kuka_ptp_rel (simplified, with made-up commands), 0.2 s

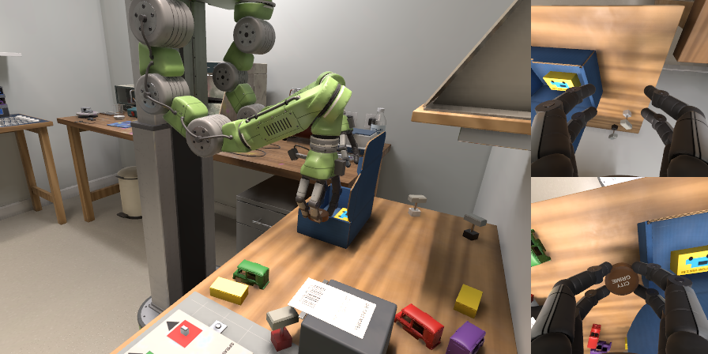R joints -7 -5 50 71 108 160 35, 499 -148 880, 0 -1 -100, 15 99 -1, 25, tips 19 -17 146, 18 24 145, -18 27 146, -18 -21 145. L joints 5 -36 59 99 146 125 44, 453 190 907, 37 -13 -92, 3 99 -13, 66, tips 18 41 147, 18 -41 147, -18 -41 147, -18 41 147. Torso joints 698. Base. Camera 732 -762 1199, -49 80 -34, 85 53 3

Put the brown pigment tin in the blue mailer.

R: PTP_REL {A1 -6.07, A2 -0.42, A3 0.53, A4 0.30, A5 -1.46, A6 1.67, A7 1.99}
R: GRIP(10.3)
R: SET_thumb({thumb_x -0.9, thumb_y 0.0, thumb_z 1.0})
R: SET_index({index_x 0.0, index_y 1.1, index_z 1.0})
R: SET_middle({middle_x 0.0, middle_y 1.0, middle_z 0.0})
R: SET_ring({ring_x 0.0, ring_y -1.0, ring_z 1.0})
L: GRIP(66.0)
